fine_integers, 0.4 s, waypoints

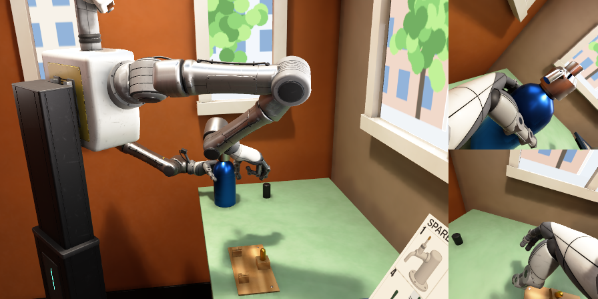R 451 -281 1008, 25 24 -94, 69 -72 0, 62, tips 12 12 134, 26 90 135, 7 90 135, -11 43 71. L 589 -5 894, -8 -98 -17, -100 8 0, 90, tips 9 5 134, 25 -101 136, 7 -102 136, -11 -103 131. Base. Camera -555 -1196 1564, 66 68 -32, 71 -70 -3
45067,-28053,100811,-27577,-11084,-4880,6213,1221,1167,13391,2574,9009,13505,677,8991,13518,-1065,4348,7101,58925,-522,89443,12718,-13723,10668,8976,948,472,13448,2504,-10071,13553,665,-10178,13559,-1114,-10286,13139,0,0,0

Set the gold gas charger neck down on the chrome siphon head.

34816,-39455,95437,-28709,-6363,-7446,6195,1207,1178,13391,2556,9054,13530,677,9014,13501,-1066,4380,7029,58753,-539,89173,12738,-13738,10666,7468,1352,-2700,13747,2313,-7661,13518,613,-9052,13473,-1150,-9858,13157,-1,-8,2
